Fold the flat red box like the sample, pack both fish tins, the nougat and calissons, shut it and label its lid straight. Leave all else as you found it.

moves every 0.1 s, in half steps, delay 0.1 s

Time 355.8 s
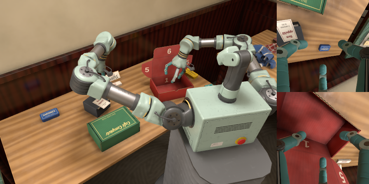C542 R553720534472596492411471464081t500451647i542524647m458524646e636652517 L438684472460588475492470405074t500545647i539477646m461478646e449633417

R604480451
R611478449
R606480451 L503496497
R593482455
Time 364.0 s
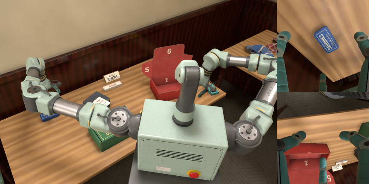C542 R571705479471596502404471496081t500451647i542524647m458524646e648637441 L372721481500600500550500414142t500580647i571459647m430459647e397656415

Lm499500500
L500500497t500495500i496502500m504502500
L493520496502498501500t500488500i489506500m511506500
L483546496502494501500t500489500m510506500
L475572495500492500500t500491499i492505499m508505499
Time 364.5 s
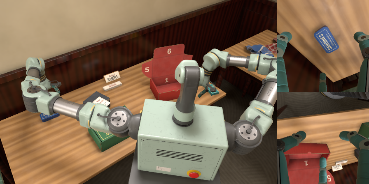C542 R571705479471596502404471496081t500451647i542524647m458524646e648637441 L371722481500600500551500414136t500576647i566462647m435462647e397657416

L471586497500490500500t500495500i497502500m503502500
L477588496500492500500t500502501i497502501m503502501
L484584497502494501500t500494502i484509502m516509502
L493570496t500498500i499500500m501500500
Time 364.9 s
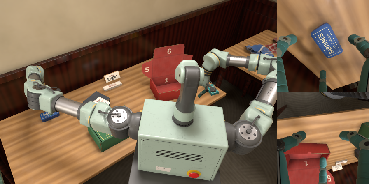C542 R571705479471596502404471496081t500451647i542524647m458524646e648637441 L367736481500600500555499416119t500568647i558466647m442467647e399659421

L497556497t500494500i493504500m507504500
L501532496t500502498i507496498m492496498
L503514497m494497499
hold
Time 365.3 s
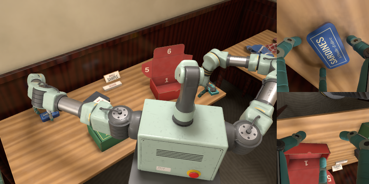C542 R571705479471596502404471496081t500451647i542524647m458524646e648637441 L365747481500600500556500417106t500564648i552470648m449470648e401663425

hold
hold
Lt500492500i496503500m503502500
Lt500491500i495503500m504502500
Li495503500m504502500
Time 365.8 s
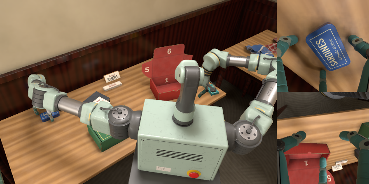C542 R571705479471596502404471496081t500451647i542524647m458524646e648637441 L365748481500600500556500417114t500565646i556467646m443467647e401663425

Lt500499500i495503500m504502500
Li495503500m504502500
Lt500500501i495503500m504502500
Lt500498500i495503500m504502500
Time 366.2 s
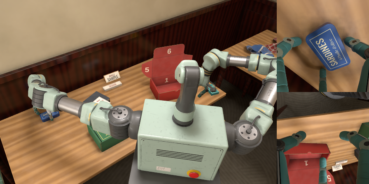C542 R571705479471596502404471496081t500451647i542524647m458524646e648637441 L365748481500600500556500417101t500559646i550471646m448470647e401663425

Lt500496500i495503500m504502500
Li495503501m504503500
Lt500497500i495503500m504503500
Lt500497500i496502500m504503500
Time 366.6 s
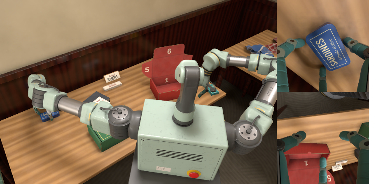C542 R571705479471596502404471496081t500451647i542524647m458524646e648637441 L365748481500600500556500417091t500556647i544475646m453473647e401663425

Lt500497500i496502500m504502500
Lt500496500i496502500m504502500
Lt500496500i496502500m504502500
Lt500495500i496503500m504502500
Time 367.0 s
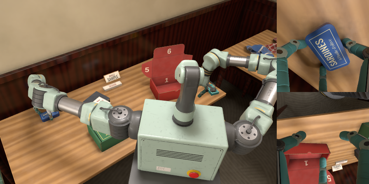C542 R571705479471596502404471496081t500451647i542524647m458524646e648637441 L365748481500600500556500417082t500553647i539477647m458476647e401663425

Lt500495500i496503500m504502500
Lt500501500i500501500m504502500
Lt500499500i499501500m501501500
Lt500495499i495503499m504503499
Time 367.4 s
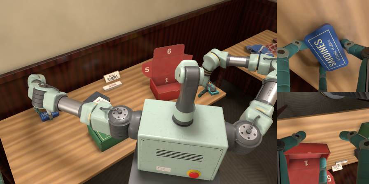C542 R571705479471596502404471496081t500451647i542524647m458524646e648637441 L365748481500600500556500417075t500551647i536479647m462477647e401663425

Lt500491499i490506498m509506498
Lt500489499i488507497m511507498
Li492507498
Lt500487498i493508498m506507498
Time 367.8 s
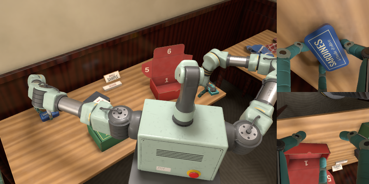C542 R571705479471596502404471496081t500451647i542524647m458524646e648637441 L365748481500600500556500417066t500549646i530480646m468479646e401663425

Lm504507499
Lt500488499i495509498
hold
Li496510498m503508499
R503496497 L503484497
R503492497 L503466497
R503486497 L503438497i497510499m502507499
R503482497 L503414497
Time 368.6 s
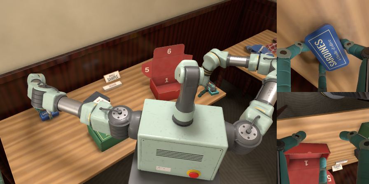C542 R571704479471596501404471496081t500451647i542524647m458524646e648637441 L365745481500600500556500417066t500549647i530481646m469480646e400662424

R503480497 L503396497
R503480497 L503388497
R501482498 L504392498
R501484498 L503404497i497510498m501508499
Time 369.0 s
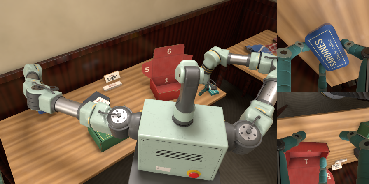C542 R571701479471596502404471496081t500451647i542524647m458524646e648636440 L365729481500600501556501417066t500550647i530481646m469480646e398658419

R500486497 L503428497
L503456497
hold
hold
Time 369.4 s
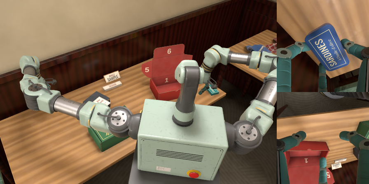C542 R571699479471596502404471496081t500451647i542524647m458524646e648635440 L365718481500600501556500417066t500550647i530481646m468480646e398656418

hold
hold
B501496503
B504490509
B508482516
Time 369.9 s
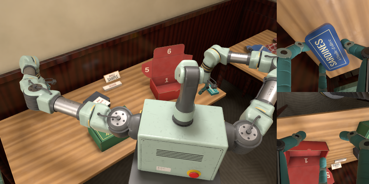C542 R571699479471596501404471495081t500451647i542524647m458524646e648635440 L365719480500600500556500417066t500550647i530481646m468480646e398655418

B511475523
B514467529
B518461534
B521455540
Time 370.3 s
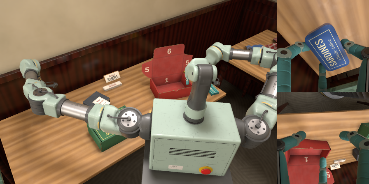C542 R575699485471596499405471488081t500451647i542524647m458524646e654635450 L370718471500600500562500422066t500550647i530481646m468480646e406655412

B523450545
B525445550
B528441553
B530438556
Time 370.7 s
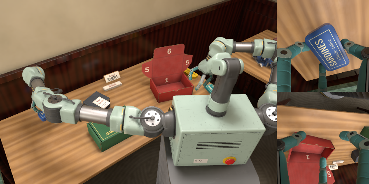C542 R582699496471596495407471476081t500451647i542524647m458524646e664635471 L380718455500600500572500431066t500550647i530481646m468480646e423655402

B531436558
B531434560
B532433561
B532433561
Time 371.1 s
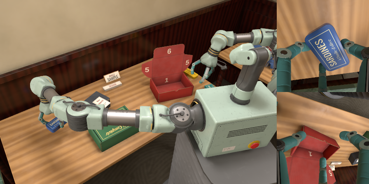C542 R588700512472596491413471461081t500451647i542524647m458524646e673635500 L397718437500600500583500444066t500550647i530481646m468480646e447655392

B532434560
B531435559
B530438557
B528441554
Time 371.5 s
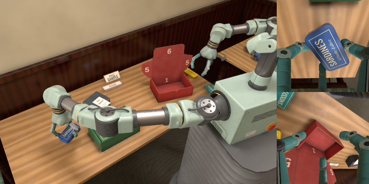C542 R592699528474596486421471446081t500451647i542524647m458524646e677635532 L416718422500600500591500459066t500550647i530481646m468480646e473655386

B526445550
B523449545
Lt500487498m500508499 B520455540
B517461535
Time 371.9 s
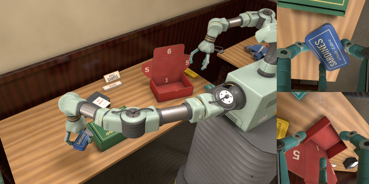C542 R592700542477596482429471435081t500451647i542524647m458524646e676635559 L433718412500600500596500472066t500550647i530481646m468480646e496655385

B515467530
B512474524
B508481517
B505489510
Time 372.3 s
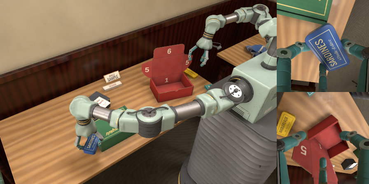C542 R592700550478596480435471430081t500451647i542524647m458524646e673635575 L444718408500600500598500480066t500550647i530481646m468481646e510655385

hold
hold
hold
hold
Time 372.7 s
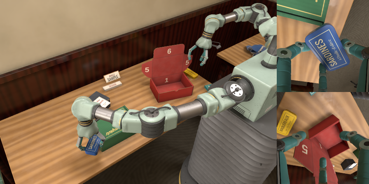C542 R591699551478596480436471429081t500451647i542524647m458524646e673635578 L445718407500600500598500481066t500550647i530481646m468481646e513656385

hold
hold
hold
hold
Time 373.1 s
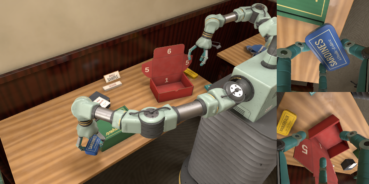C542 R592700551478596480436471429081t500451647i542524647m458524646e673635578 L445718407500600500598500481066t500550647i530481646m468481646e513655385

hold
R504498495 L520496520500514500500
R507498495 L540496546500530500500
R508498494 L562496573500548500500
